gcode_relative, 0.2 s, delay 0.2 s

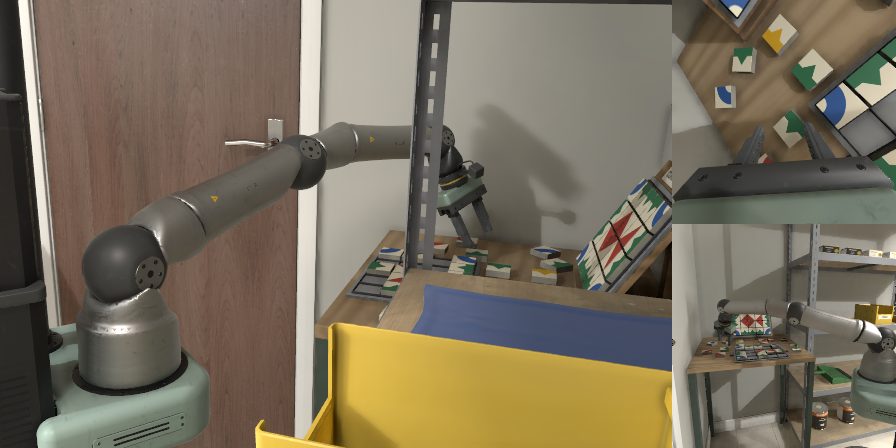R 828 48 52, 33 -32 -89, -94 -5 -33, 56. Base. Camera -231 -885 443, 56 78 -27, 82 -58 3

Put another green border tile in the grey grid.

G91 G1 X0.1 Y1.6 Z-3.7 A-4.9 B5.3 C11.7 S56.1
